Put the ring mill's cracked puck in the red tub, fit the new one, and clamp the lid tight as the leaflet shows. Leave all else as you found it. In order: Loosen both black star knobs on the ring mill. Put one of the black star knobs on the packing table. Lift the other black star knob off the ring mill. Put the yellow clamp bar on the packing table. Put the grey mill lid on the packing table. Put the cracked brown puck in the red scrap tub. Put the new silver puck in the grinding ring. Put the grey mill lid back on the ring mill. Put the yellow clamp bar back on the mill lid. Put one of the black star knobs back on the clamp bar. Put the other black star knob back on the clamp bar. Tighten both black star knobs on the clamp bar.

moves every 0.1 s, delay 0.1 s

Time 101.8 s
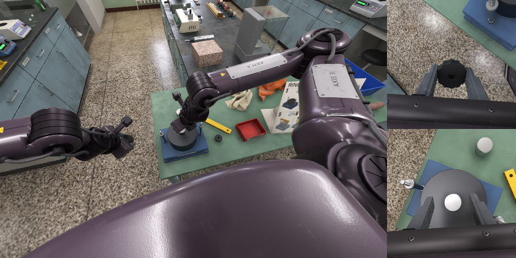C559 R484626335469589535575500566056e574544331 L432622313493588547569539438042e378529247 E480559

hold
R501510499
R501520498
R501522499
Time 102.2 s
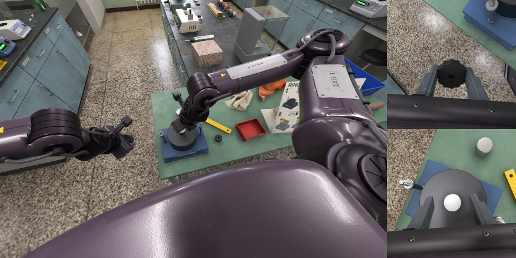C559 R484628335469589534575500567056e574545331 L432622313493588547569539438042e378529247 E480559

R501519499
R501516499
R501514498500500500460
R501509498500500500460
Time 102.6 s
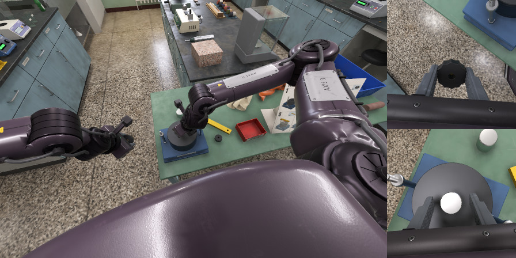C559 R484637335470589535575500566056e573550331 L432622313493588547569539438042e378529246 E480559

R500504499500500500460
hold
R501500499500500500460
R501499499500500500490
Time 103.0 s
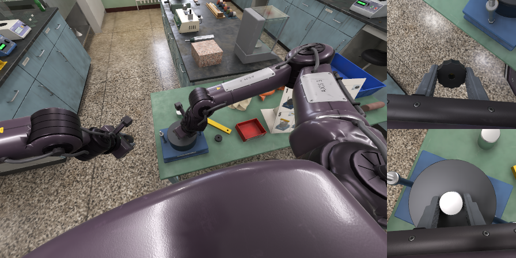C559 R484640334470589534575500566036e573552331 L432622313493588547569539438042e378529247 E480559

R501499499500500500490
R501499499500500500490
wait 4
R501487499e499491500
R501473500e501484500
R500454502e503476499
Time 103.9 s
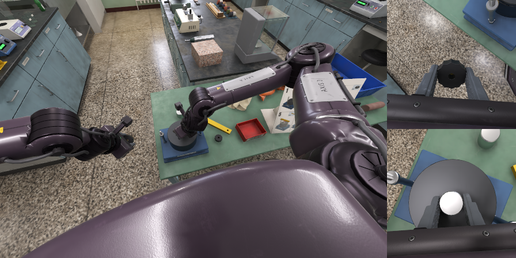C559 R485639334470589534575500567035e573551331 L432622312493588547569539438042e378529246 E480559

R502443504502501502500e508472496
R508437512502503502500e515474492
R514444524501506501500e520479490
R520466538501509501500e521491490
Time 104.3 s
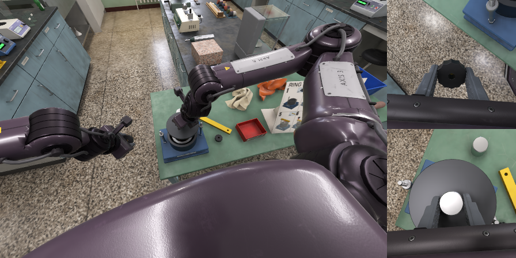C559 R487619337472590533576500565035e577540329 L432621312493588547569539438042e378529246 E480559

R525489546501510501500e521500490
R527504548501510501500e517506492
R527512544501510501500e513508494
R526517541501510500500e508510497
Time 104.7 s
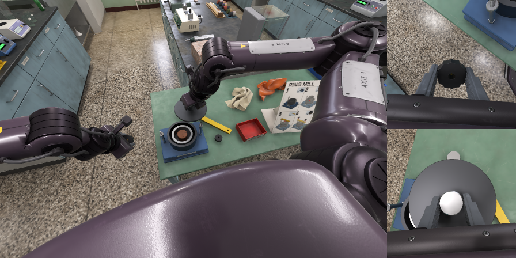C559 R497615355477590536584500554035e585540325 L432622312493588547569539438042e378529246 E480559

R524520539502510500500e504511499
R522522538502509501500e502510500
R522523538501509501500e499509501
R522522539502509501500e496509503
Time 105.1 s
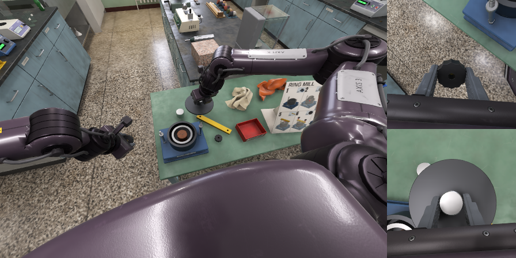C559 R508628373483590539591500541035e588545324 L432622312493588547569539438042e378529246 E480559

R522522538502509500500
R521522538502509500500
R520522538502509501500
R520524536502509501500
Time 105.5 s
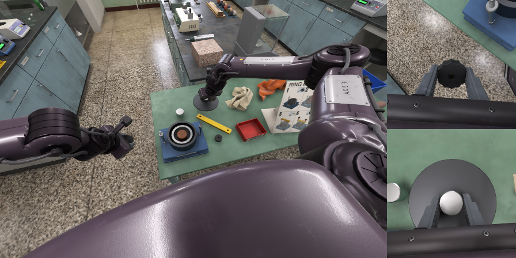C559 R518643391488590542596499528035e585550325 L432621312493588547569539438042e378529245 E480559

R519526533503508501500
R513526525503506501500
R507525516502504501500
R500518506
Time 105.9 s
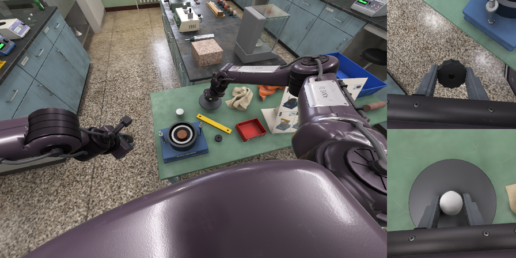C560 R527659405493590544599500517035e579558327 L432621312493588547569539438042e378529245 E480559

R497515502502501500521
R496506500
R497498498
R499499497
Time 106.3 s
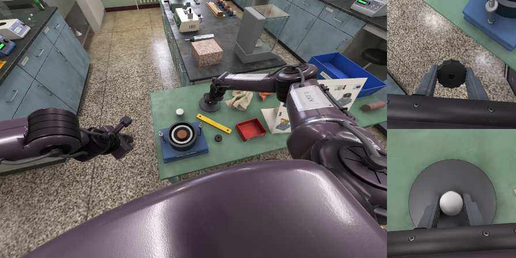C559 R528668409494589545599500515036e574564329 L432621312493588547569539438042e378529245 E480559

hold
hold
hold
hold
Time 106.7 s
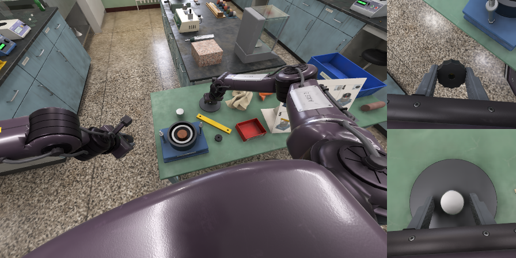C559 R528668409494589545599500515056e574564329 L432621312493588547569539438042e378529246 E480559

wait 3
R500498499
R500498498
hold
hold
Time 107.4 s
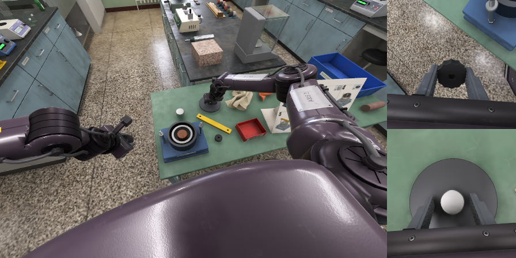C559 R527668408494589545599500515056e574564329 L432621312493588547569539438042e378529246 E480559

hold
R500486499
R499472498e505484501
R497460494500499500500
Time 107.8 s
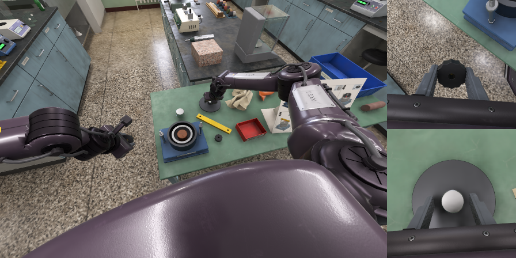C559 R527664408493589545599500515056e575563329 L432621312493588547569539438042e378529246 E480559

R494455487500498500500
R488456477500497500500
R481460467499496500500
R477468460499495500500
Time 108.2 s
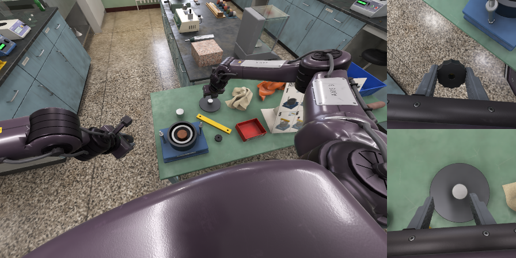C559 R523646401492589545598500519056e582554327 L432621312493588547569539438042e378529246 E480559

R474475456500494500500
R473481454500494500500
R472486452499494500500e496492502
R471489452499494500500
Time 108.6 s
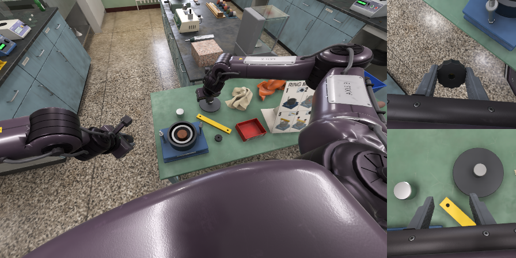C559 R512636382487589544596500527056e587549325 L432622313493588547569539438042e378529246 E480559

R471491451500494499500
R472492451500494500500
R472492451500494500500
R472492451500493500500
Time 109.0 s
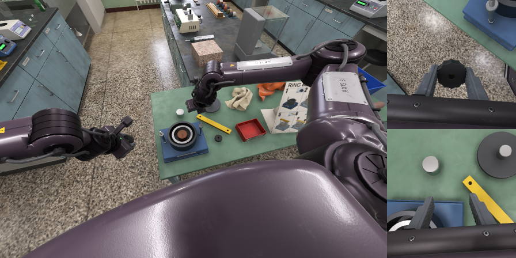C559 R500632361484589543593500536056e583548327 L432622313493588547569539438042e378529247 E480559

R472493452500493500500e471496512
R473499453500494500500
R476505457500495500500
R484511471500497500500
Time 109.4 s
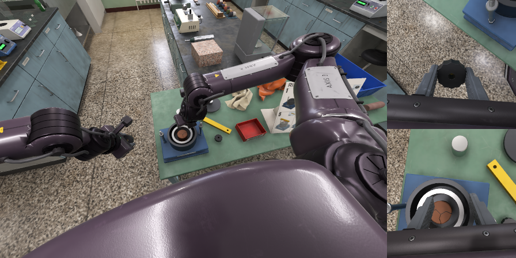C559 R487631341479589541589500545056e571547332 L432622313493588547569539438042e378529247 E480559

R493515486500498500500
R498511495
hold
hold
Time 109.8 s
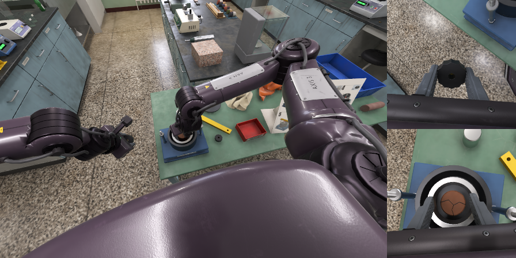C559 R484635335478589541588500547056e564550334 L432622313493588547569539438042e378529246 E480559

R501499498
R501501498
R501510499
R501519500
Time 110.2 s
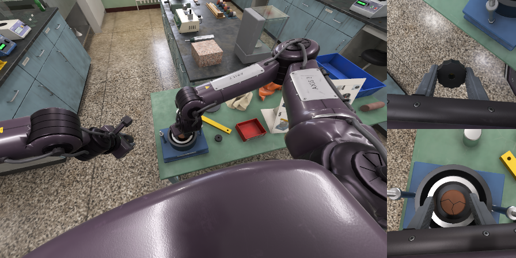C559 R484636335478589541588500547056e564550334 L432622313493588547569539438042e378529247 E480559

R501521500
R502520499
R501517499
R501513499500500500460
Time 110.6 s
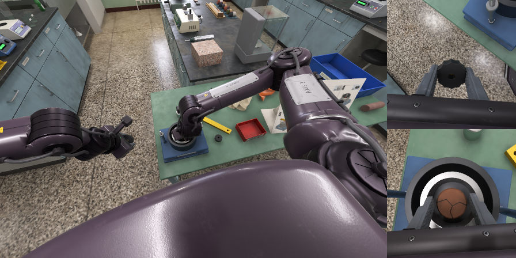C559 R484646335479589541588500547056e564555333 L432622313493588547569539438042e378529246 E480559

R501508498500500500460
R501504499500500500460
R500501499
R500500499500500501460
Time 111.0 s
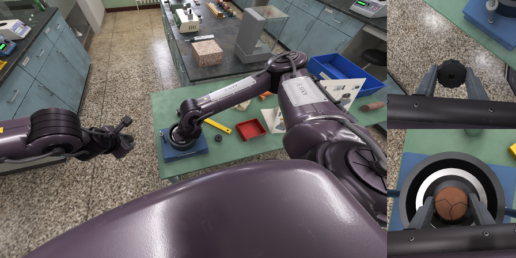C559 R484649335479589541588500547051e564558333 L432622313493588547569539438042e378529247 E480559

R500500499500500501490
R500500499500500500490
R500500499500500500490
hold
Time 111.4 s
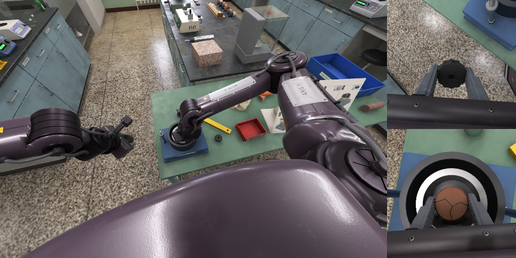C559 R484649335479589541588500547051e563558333 L432622313493588547569539438042e378529247 E480559

hold
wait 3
R501488499e500491501
R501474499
R500457500
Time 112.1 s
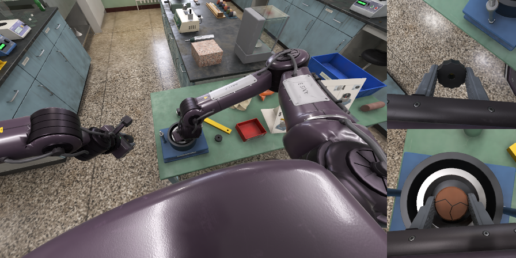C559 R485646334479589540588500547051e564556333 L432622313493588547569539438042e378529246 E480559

R502447499e503470501
R506443500501502500500e504458498
R513444502500503500500e509445492
R524450505500506500500e520445486
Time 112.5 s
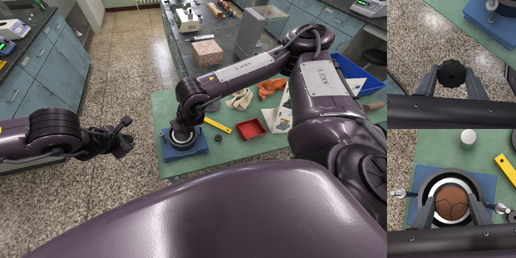C559 R487625335479589540589500546051e565543333 L432621312493588547569539438042e378529246 E480559

R536458507499509500500e531454479
R546472509499511500500e541473477
R553486510499512500500e547496477
R555498510499513500500
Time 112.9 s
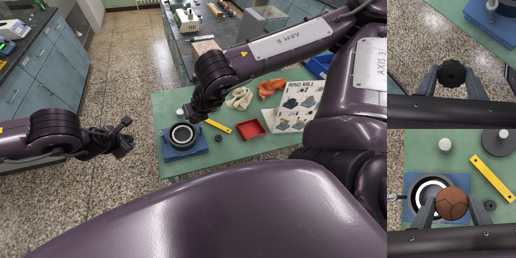C559 R503611338485590541594500533051e578524325 L432622313493588547569539438042e378529246 E480559

R555506510499513499500
R554512510500513499500
R551516510500513500500
R550519508500512499500
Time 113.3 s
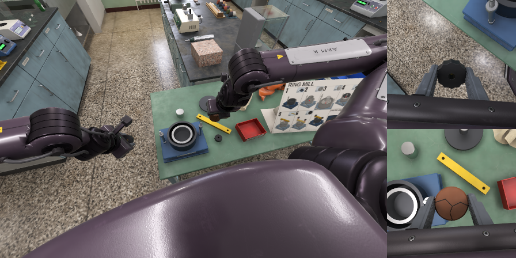C559 R526615343494591542599500514051e599532314 L432622313493588547569539438042e378529246 E480559

R550521508500512499500
R549522509501512500500
R547524508501512500500
R546525507501511499500
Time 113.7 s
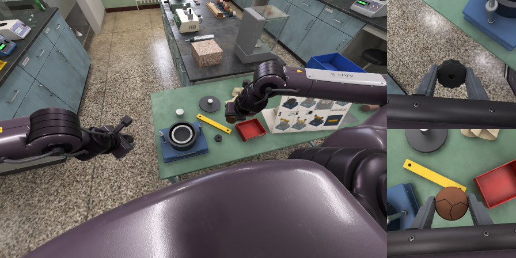C559 R548626348502591542600500495051e614545299 L432622313493588547569539438042e377529246 E480559

R546525508501511499500
R546526508502511500500
R544526508502511500500
R542525508502510499500
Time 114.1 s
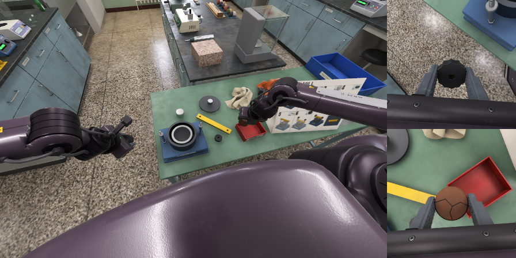C559 R569639352510590542598500478051e621553284 L431622313493588547569539438042e377529246 E480559

R538523507502509499500e502496493
R529517505502507500500e501493497
R518510503502505500500e500496500
R508503502e499500501
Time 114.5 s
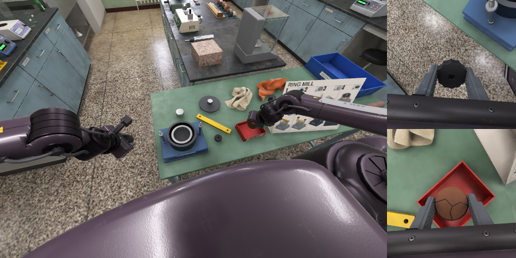C559 R584650355516589542594499466051e623552278 L431622313493588547569539438042e377529246 E480559

hold
hold
hold
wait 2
R498497499
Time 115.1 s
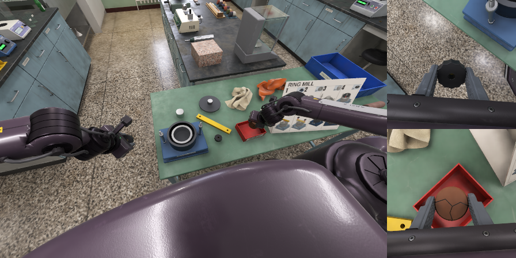C559 R586650356516589543594500465051e623552278 L431622313493588547569539438042e377529246 E480559

hold
R498497499
hold
hold
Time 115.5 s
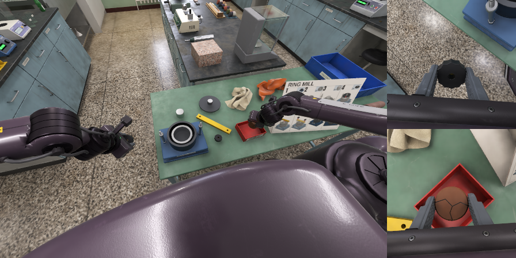C559 R585650356516589543594500465051e623552279 L431622313493588547569539438042e377529246 E480559

hold
R500507497
R501518495
R501524496
R500524498
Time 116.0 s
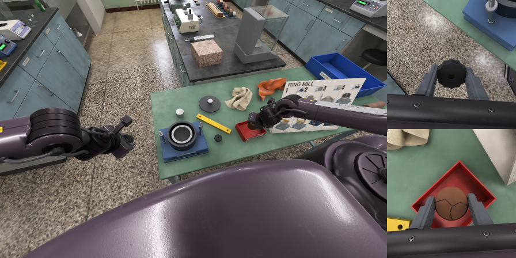C559 R586655355516589543594500465051e622552281 L431622313493588547569539438042e377529246 E480559

R499519498
R499513498500500500511
R499507498
R499502498
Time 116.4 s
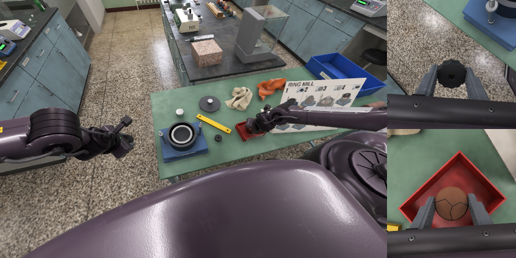C559 R586665355516589543594499465051e620552287 L431622313493588547569539438042e377529246 E480559

hold
hold
hold
hold
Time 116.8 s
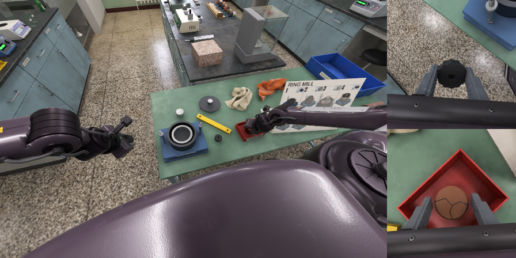C559 R586666355516589543594500465062e620552289 L431622313493588547569539438042e377529247 E480559

hold
hold
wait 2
R500499498
R501499498
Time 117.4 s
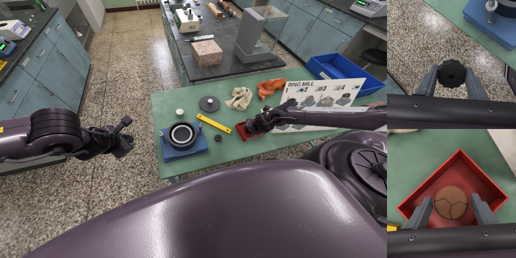C559 R586666355516589543594499465062e620552289 L431622313493588547569539438042e377529247 E480559

hold
hold
hold
R499486499
R498473500
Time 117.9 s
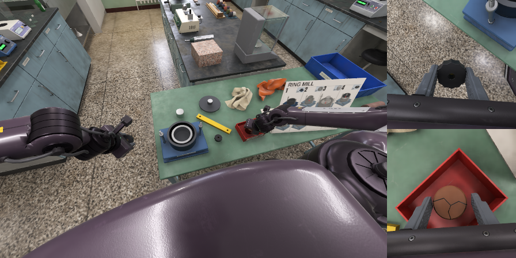C559 R586666355516589543594499465062e620552288 L431622313493588547569539438042e377529247 E480559

R491465506501498499500
R482463514502495499508
R470473524502492498500
R461486532502490496500
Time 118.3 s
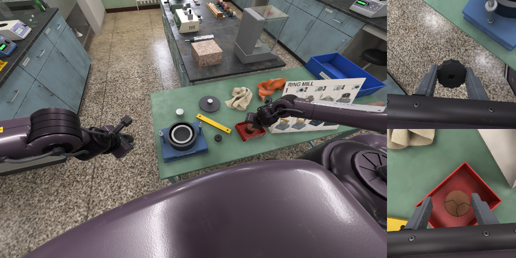C559 R582652358515588545595499469062e621552284 L431622313493588547569539438042e377529247 E480559

R457497535503489496500
R456503534503489496500
R456506531503489496500e468507543
R454506530503490497500e466509540
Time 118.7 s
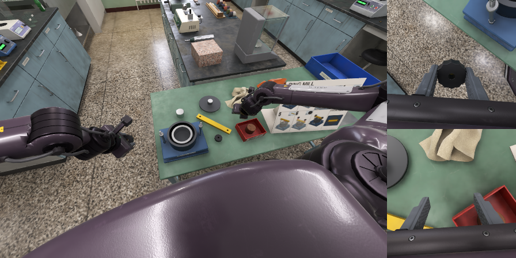C559 R564650373513586550599495484070e612551302 L431622313493588547569539438042e378529246 E480559

R453506525502490498500e465507536
R450504522502490498500
R448503517502491498500
R446502513501492499500
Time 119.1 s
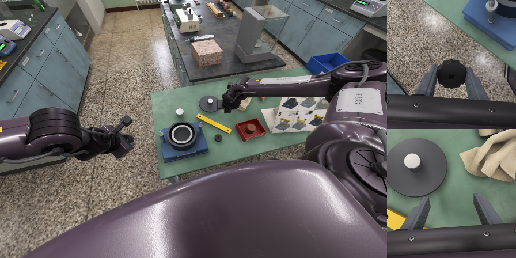C559 R544653385508584554600491499070e597554318 L432621313493588547569539438042e378529246 E480559

R445501508499492501500
R444500503499492502500
R444499499498493502500e462505516
R444497496498494503500e462502514
